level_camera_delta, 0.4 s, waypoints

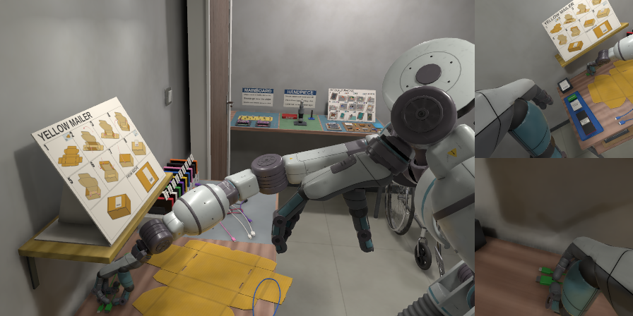R -373 826 907, -7 93 -37, -98 0 18, 0, tips 25 44 133, 27 72 136, 9 54 85. L 154 346 539, 0 100 0, 100 0 -8, 119, tips 21 14 152, 30 -130 154, 6 -130 154. Base. Camera 825, 1 35 94, 100 -2 0

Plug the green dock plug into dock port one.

R504494500500500499501t503524486i505476484m500500495 L499500500500500500500 B500500500
